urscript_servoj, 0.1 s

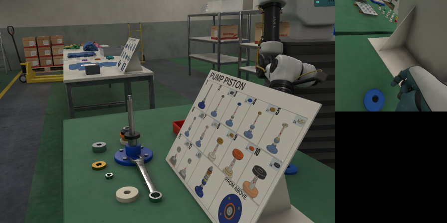R joints 13 5 87 -14 -67 46, 520 -309 868, 9 12 -99, 76 -65 -1, 45, tips 15 6 124, 15 88 125, 7 44 74, -10 40 66, -21 39 60. Torso joints 444. Base. Camera 1300 -625 1209, -96 1 -29, 2 100 -4
servoj([0.2255, 0.0891, 1.5102, -0.2400, -1.1654, 0.7955])
rq_move(135)
set_thumb([0.015, 0.006, 0.124])
set_index([0.015, 0.088, 0.125])
set_middle([0.007, 0.044, 0.074])
set_ring([-0.010, 0.040, 0.066])
set_little([-0.021, 0.039, 0.060])
set_torso([0.444])
set_base([0.000, 0.000, 0.0000])

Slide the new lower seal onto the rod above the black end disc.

servoj([0.2752, 0.0733, 1.4317, -0.2257, -1.1191, 0.7142])
set_thumb([0.015, 0.005, 0.124])
set_middle([0.007, 0.044, 0.075])
set_little([-0.021, 0.040, 0.060])
